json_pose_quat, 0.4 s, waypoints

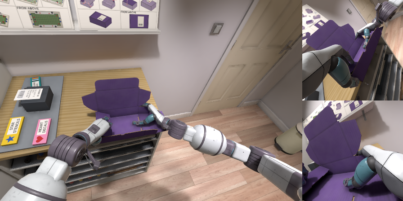R 777 -29 904, 45 77 -46, 89 -34 30, 73, tips 31 14 153, 30 105 154, 6 110 155. L 715 182 946, 30 -9 -95, -55 80 -25, 60, tips 21 -19 153, 30 -98 155, 6 -100 155. Base. Camera 330 243 1630, 52 -42 -74, -49 -86 14
{"right": {"position": [0.777, -0.029, 0.904], "rotation": [0.178, -0.656, -0.546, -0.489], "gripper": 0.073, "thumb": [0.031, 0.014, 0.153], "index": [0.030, 0.105, 0.154], "middle": [0.006, 0.110, 0.155]}, "left": {"position": [0.715, 0.182, 0.946], "rotation": [0.132, -0.303, 0.939, -0.093], "gripper": 0.060, "thumb": [0.021, -0.019, 0.153], "index": [0.030, -0.098, 0.155], "middle": [0.006, -0.100, 0.155]}, "base": [0.000, 0.000, 0.000]}

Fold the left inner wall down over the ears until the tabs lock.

{"right": {"position": [0.778, -0.028, 0.893], "rotation": [0.180, -0.655, -0.546, -0.491], "gripper": 0.077, "thumb": [0.021, 0.010, 0.153]}, "left": {"position": [0.728, 0.190, 0.942], "rotation": [0.042, -0.115, 0.987, -0.108], "gripper": 0.058, "thumb": [0.021, -0.020, 0.153], "index": [0.030, -0.097, 0.155], "middle": [0.006, -0.100, 0.154]}}
